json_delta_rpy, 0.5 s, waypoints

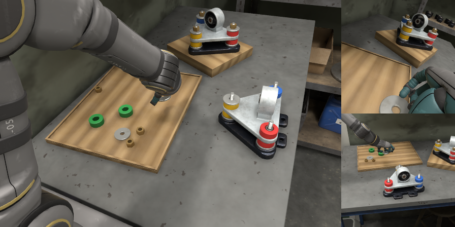R 489 23 84, 7 40 -91, 98 -18 0, 24, tips 13 14 91, 13 64 92, 5 38 54. Base. Camera 12 -246 516, 66 34 -67, 41 -91 -6

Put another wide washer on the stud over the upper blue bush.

{"arm": {"position": {"x": 60.4, "y": -112.5, "z": 25.9}, "rotation": {"roll": -0.1, "pitch": -0.3, "yaw": -24.4}, "grip": 0.11, "thumb": {"thumb_x": 0.0, "thumb_y": 5.0, "thumb_z": -1.0}, "index": {"index_x": 1.0, "index_y": -7.0, "index_z": -2.0}, "middle": {"middle_x": 0.0, "middle_y": 0.0, "middle_z": -1.0}}, "base": {"forward": -0.1, "left": -0.1, "turn_left": 0.0}}
